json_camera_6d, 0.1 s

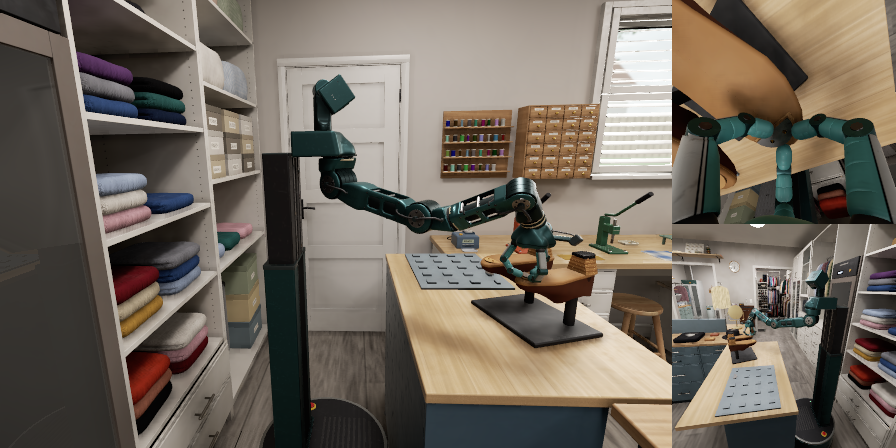R 507 144 913, 2 97 26, -88 14 -45, 24, tips 0 -22 136, 16 9 136, -18 10 136. Base. Camera 1433, -2 -98 -21
{"arm": {"position": [0.507, 0.144, 0.913], "rotation": [0.468, 0.219, -0.856, -0.883, 0.137, -0.448], "gripper": 0.024, "thumb": [0.000, -0.022, 0.136], "index": [0.016, 0.009, 0.136], "middle": [-0.018, 0.010, 0.136]}, "base": [0.000, 0.000, 0.000]}

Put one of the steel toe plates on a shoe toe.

{"arm": {"position": [0.507, 0.145, 0.914], "rotation": [0.468, 0.220, -0.856, -0.883, 0.136, -0.449], "gripper": 0.027, "thumb": [0.000, -0.023, 0.136], "index": [0.017, 0.010, 0.136], "middle": [-0.019, 0.011, 0.136]}, "base": [0.000, 0.000, 0.000]}
